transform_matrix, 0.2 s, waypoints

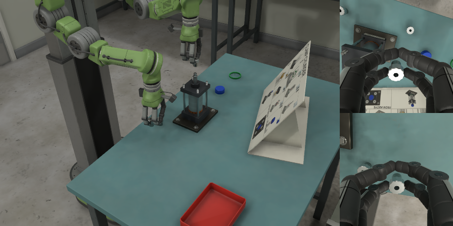R 505 -184 79, -1 1 -100, 24 -97 -1, 0, tips 18 -7 142, 18 4 141, -18 18 146, -18 -18 146. L 502 70 220, 1 0 -100, -24 97 0, 0, tips 19 8 142, 18 -3 141, -18 -18 146, -18 18 146. Base. Camera 1219 -993 935, -49 62 -61, 81 59 -5
right matrix: 0.972 0.235 -0.012 0.505 0.235 -0.972 0.007 -0.184 -0.010 -0.010 -1.000 0.079; gripper: 0.000; thumb: 0.018 -0.007 0.142; index: 0.018 0.004 0.141; middle: -0.018 0.018 0.146; ring: -0.018 -0.018 0.146
left matrix: -0.972 -0.237 0.006 0.502 -0.237 0.972 -0.002 0.070 -0.006 -0.004 -1.000 0.220; gripper: 0.000; thumb: 0.019 0.008 0.142; index: 0.018 -0.003 0.141; middle: -0.018 -0.018 0.146; ring: -0.018 0.018 0.146
base: 0.000 0.000 0.000

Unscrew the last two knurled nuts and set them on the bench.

right matrix: 0.972 0.236 -0.007 0.497 0.236 -0.972 0.004 -0.192 -0.006 -0.006 -1.000 0.051; thumb: 0.018 0.002 0.138; index: 0.018 -0.008 0.134; middle: -0.018 -0.009 0.133; ring: -0.018 0.009 0.133
left matrix: -0.972 -0.236 0.001 0.486 -0.236 0.972 0.001 0.113 -0.001 0.001 -1.000 0.194; thumb: 0.019 0.000 0.139; index: 0.018 0.008 0.135; middle: -0.018 0.009 0.133; ring: -0.018 -0.009 0.133
